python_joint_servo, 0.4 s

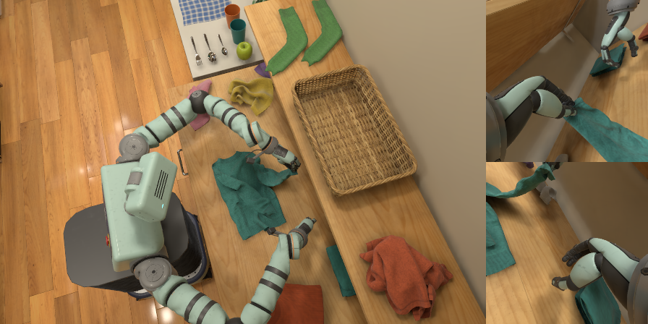R joints 112 79 -83 101 101 -54 40, 650 -202 885, 8 5 -100, 88 47 9, 34, tips 13 16 105, 17 62 105, 4 62 105. L joints 99 50 -52 94 79 -60 46, 676 2 956, 31 -28 -91, -68 60 -42, 0, tips 11 -32 106, 17 -43 106, 5 -43 106. Torso joints 88. Base. Camera 414 -392 2130, 8 37 -93, 96 -28 -4
right.servo_j([1.954, 1.377, -1.456, 1.768, 1.770, -0.951, 0.697])
right.gripper.move(0.034)
right.move_thumb(0.013, 0.016, 0.105)
right.move_index(0.017, 0.062, 0.105)
right.move_middle(0.004, 0.062, 0.105)
left.servo_j([1.729, 0.877, -0.906, 1.646, 1.376, -1.048, 0.803])
left.gripper.move(0.000)
left.move_thumb(0.011, -0.032, 0.106)
left.move_index(0.017, -0.043, 0.106)
left.move_middle(0.005, -0.043, 0.106)
torso.move(0.088)
base.move(0.000, 0.000, 0.000)

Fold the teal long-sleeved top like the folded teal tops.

right.move_thumb(0.013, 0.015, 0.105)
right.move_index(0.018, 0.062, 0.105)
right.move_middle(0.004, 0.063, 0.105)
left.servo_j([1.662, 0.780, -0.901, 1.527, 1.085, -0.951, 0.893])
left.move_thumb(0.015, -0.056, 0.096)
left.move_index(0.016, -0.028, 0.099)
left.move_middle(0.004, -0.034, 0.102)
